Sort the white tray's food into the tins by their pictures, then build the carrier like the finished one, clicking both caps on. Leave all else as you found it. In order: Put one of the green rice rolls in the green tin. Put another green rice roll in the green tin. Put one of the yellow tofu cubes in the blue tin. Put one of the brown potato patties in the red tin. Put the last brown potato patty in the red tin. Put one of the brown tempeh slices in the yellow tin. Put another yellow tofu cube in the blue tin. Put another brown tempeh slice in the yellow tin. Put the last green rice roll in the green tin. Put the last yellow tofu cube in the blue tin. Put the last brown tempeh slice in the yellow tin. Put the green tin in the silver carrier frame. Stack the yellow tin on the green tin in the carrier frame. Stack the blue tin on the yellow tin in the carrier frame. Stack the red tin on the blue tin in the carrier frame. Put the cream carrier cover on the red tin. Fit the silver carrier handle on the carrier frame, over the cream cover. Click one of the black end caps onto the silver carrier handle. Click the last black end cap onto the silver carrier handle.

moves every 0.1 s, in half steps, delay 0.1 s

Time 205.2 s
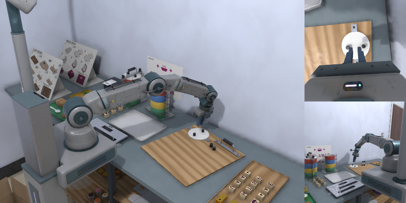C529 R568757649486597519582500558014e501669604

hold
R500498500
hold
hold
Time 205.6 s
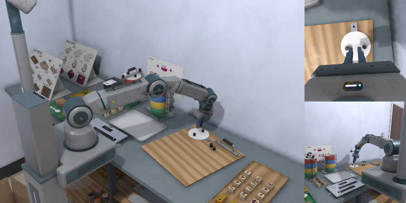C529 R568759649487597520582500558014e501670604

hold
hold
R500500500500500500540
R500500500500500500540
R500500500500500500540
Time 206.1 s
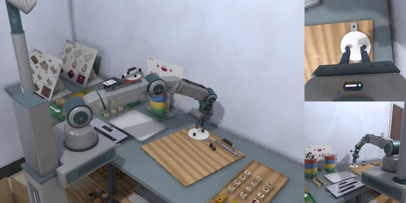C529 R568759649487597520582500558047e501670604

R500500500500500500540
R500500500500500500540
R500500500500500500511
hold
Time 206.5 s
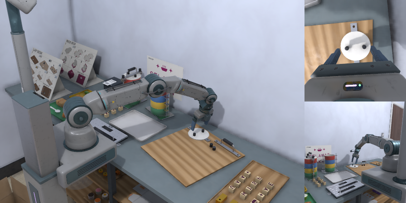C529 R568759649487597520582500558098e501670604

hold
R500510500
R503532501
R503546501
R500546500
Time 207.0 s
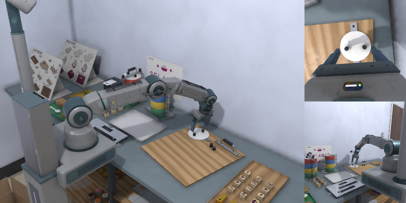C529 R568762649487597520582499558098e502673604

R500532500
hold
R500504500
hold
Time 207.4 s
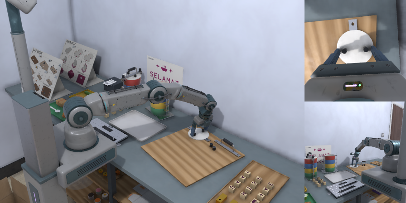C529 R569769649487597520582500558098e502679604

hold
R500500500498500501460
R500500500498500501460
R500500500500500500460
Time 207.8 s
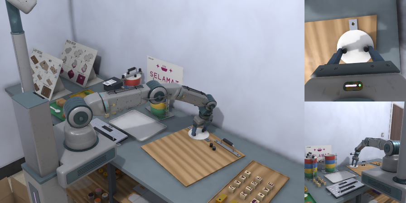C529 R569769649486597519582500557082e502679604

R500500500500500500490
R500488500500500500490
R500466500500500500490
R500440500
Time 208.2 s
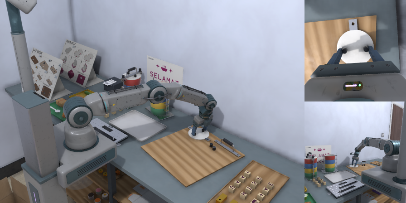C529 R569767650486597519582500558082e502679604

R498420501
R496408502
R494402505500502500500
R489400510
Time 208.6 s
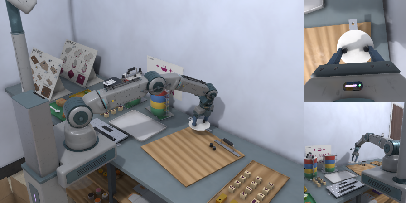C529 R568750650487597519582500557082e501666603

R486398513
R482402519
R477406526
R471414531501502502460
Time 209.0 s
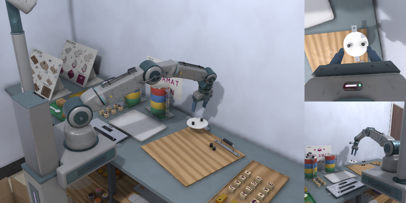C529 R565728653487597519582500557072e497652604

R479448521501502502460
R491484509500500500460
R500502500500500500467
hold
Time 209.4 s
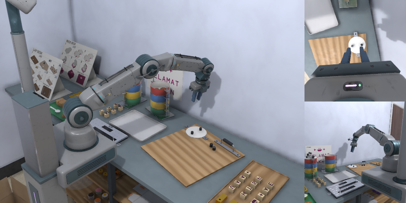C529 R562719657487597520583500556012e493646605

hold
hold
R511514490500500500540
R518532483500500500540
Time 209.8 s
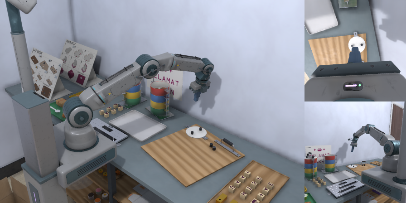C529 R562719657487597520583500556000e493645605

R517560485500498500540
R510584493500496500540
R503600496500496500540
R503604496500498500523
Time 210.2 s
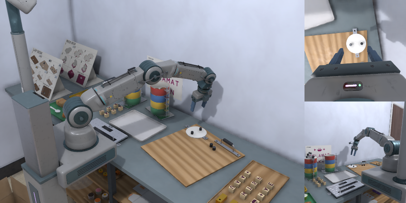C529 R565734654486597520582500557086e496653604

R503598496500498500500
R502588499
R500568500499498498500
R500548500
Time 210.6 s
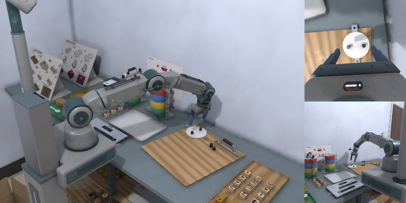C529 R565754654486597519581500559098e500665605

R500524500
hold
hold
hold
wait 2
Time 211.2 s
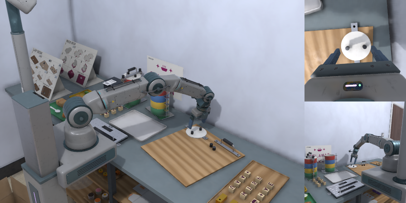C529 R565759654486597519581500559098e500669605

hold
R501522502
R503544501
R503550501
R501542502
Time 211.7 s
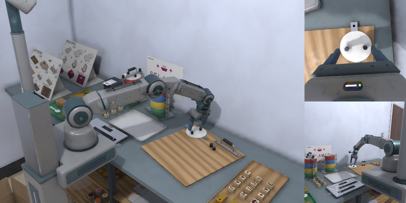C529 R565763654486597519581500559098e501673606

R500524500
hold
R500500500
hold
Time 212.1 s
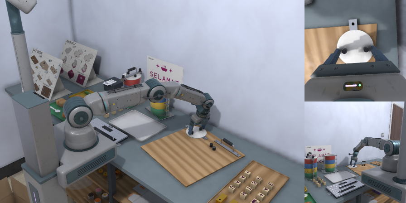C529 R566769654486597519581500559098e501678606

hold
hold
R500498500500502500460
R500500500501502502460
R500500500500500500460
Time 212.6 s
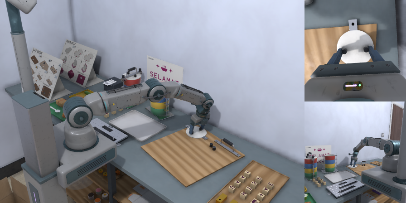C529 R565769654486597519581500558083e501677606

R502500499500500500490
R500486500500500500490
R500464500500500500490
R500436500
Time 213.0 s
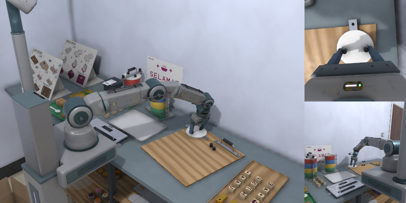C529 R566767654486597519581500558082e501677606

R498416501
R495402503
R492396506
R490394511
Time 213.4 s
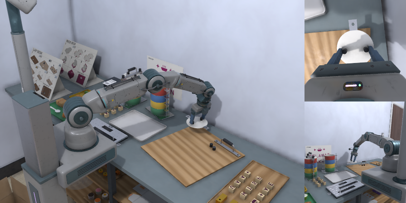C529 R565749655487597519581500558082e500664605

R487396515500502500500
R481400520
R472400526501502502500
R465406534
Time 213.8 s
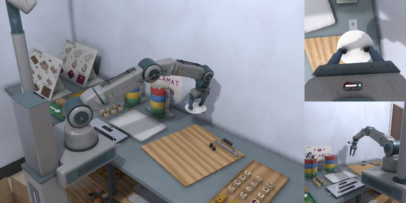C529 R562727658487597520582499557082e495651605

R459414544500502500500e464452521
R449426552
R442436560500502500500
R436452565
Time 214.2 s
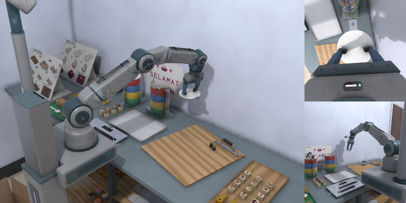C529 R552709668487597520583500556082e488640609

R431466570
R428480573500502500500
R426490574
R427496576
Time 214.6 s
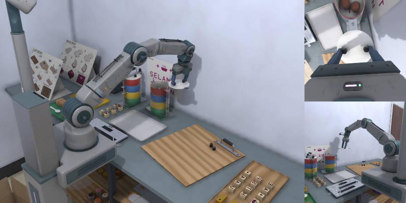C529 R537703684487597520583500555082e479634614

R427500576501502502500
R427502576
R426504574
R429508571
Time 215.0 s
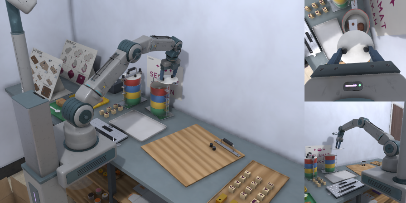C529 R521703700487597520584500554082e472633622

R436510565500502500500
R449516552
R466522536
R481520520
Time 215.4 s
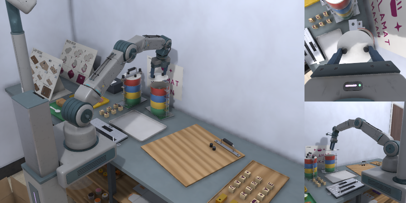C529 R508706713487597520585500553082e466636630

hold
hold
hold
R500500500
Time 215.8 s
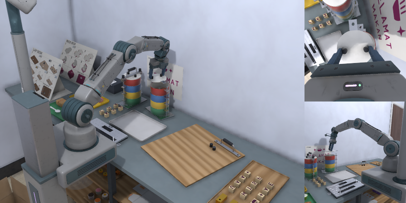C529 R507708715487597520585500553082e465637631

R500500500
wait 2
R515506508
R531514519
R531526519
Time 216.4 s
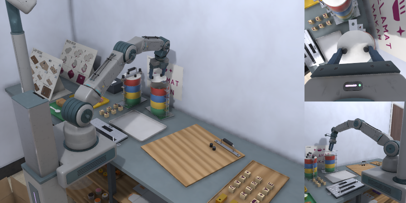C529 R508708715487597520585500553082e466639632

R519532513
R509528505501502497500
R503526501
R500524500500500500500
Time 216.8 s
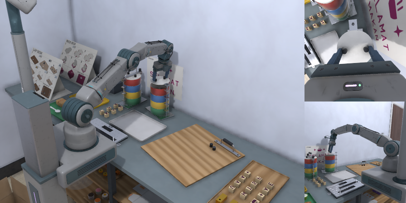C529 R513714718487597520585500553082e469649635

R500524500
R502524499
R499522498
R499512498
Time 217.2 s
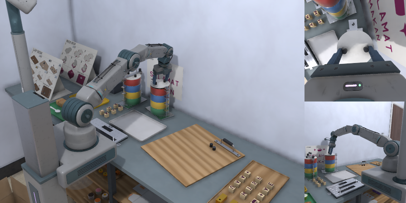C529 R513720718487597520585500553082e469650636

hold
hold
R500500500
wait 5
R500502500
hold
hold
R498502501500500500514
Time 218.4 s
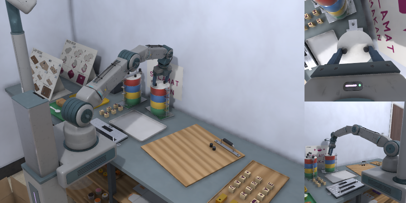C529 R513721718487597520585500553082e469650636

hold
hold
hold
R502484499
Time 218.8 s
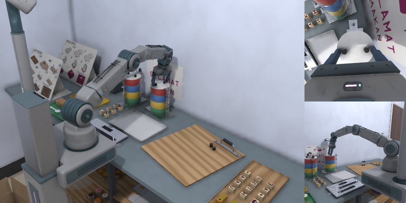C529 R512722718487597520585500553096e469650636

R502460499
R511442486500502500500
R531436463500506500500
R555450437500514500500
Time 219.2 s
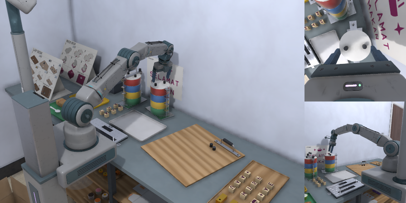C529 R514713717488597520585500552096e469648635

R567470422501524502500e515448451
R573486415503530501500e515450451
R575494414503532501500
R575498414503534501500
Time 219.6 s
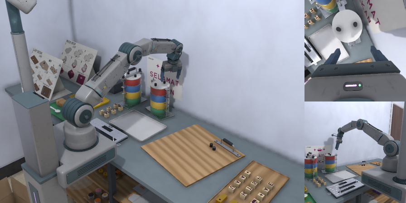C529 R529707700491597524594500535096e472637625

R577498414503536501500
R577498414503536501500
R575500414503534501500
R575500414502534499500
